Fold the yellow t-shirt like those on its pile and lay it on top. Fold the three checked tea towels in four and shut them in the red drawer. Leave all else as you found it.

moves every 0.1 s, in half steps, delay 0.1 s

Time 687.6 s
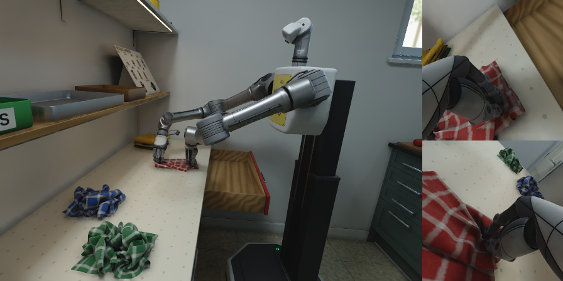C515 R432623567493599489500489401000t519551632i529560636m506559636r488553632e511550625 L478623564500600503514503401002t517459634i525440636m506440635r489439632e504547457

R501502497t503530483 L502502499
Rt503530483
R502498499t503530483
Rt503530483
Rt503530483 L503500497t500502500
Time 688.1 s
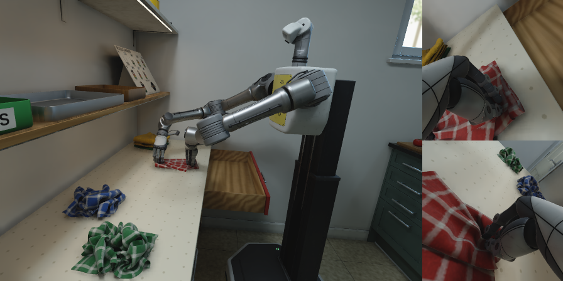C515 R432623567493599490500490401000t519551632i529560636m506559636r488553632e511550624 L478623565499600503514503401002t517458634i525440636m506440635r489439632e504548457

Rt503530482
Rt503530482
Rt503530483
R502500499t503530483
Rt503530483 L502500499t499503501
R502500499t503530482 L503500501m500500501
R503502501t503530482 L502500505
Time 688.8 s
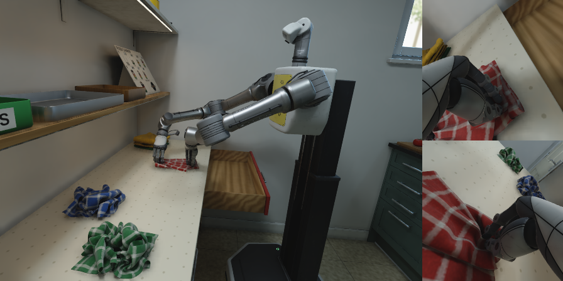C515 R432623567493599490500490401000t519551632i529560636m506559636r488553632e511550624 L478624564499600503514503401002t517458634i525440636m506440635r489439632e504548457

R502502504t503530483 L501500513
R501500506t503529483 L499498518t500499500
R501500508t503529483 L500498520
R501500508t503529483 L501500522t500498500
